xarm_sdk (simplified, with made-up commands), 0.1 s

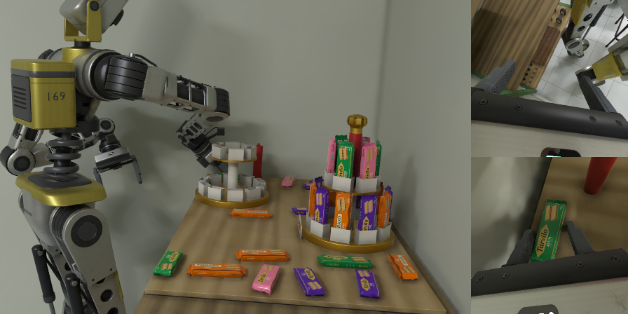R 563 3 879, 66 -25 -71, -35 -94 0, 56. L 211 113 859, -5 -62 -78, -82 47 -32, 110. Base. Camera -538 -1291 1292, 64 74 -20, 76 -65 4
right.set_servo_cartesian([562.9, 3.5, 878.9, 180.0, -44.9, -20.5])
right.set_gripper_position(436)
left.set_servo_cartesian([210.8, 112.8, 858.6, -157.5, -32.3, -132.2])
left.set_gripper_position(850)
base.move(0.0, 0.0, 0.0)

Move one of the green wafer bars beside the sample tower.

right.set_servo_cartesian([562.3, 3.7, 879.8, 180.0, -44.8, -20.5])
right.set_gripper_position(428)
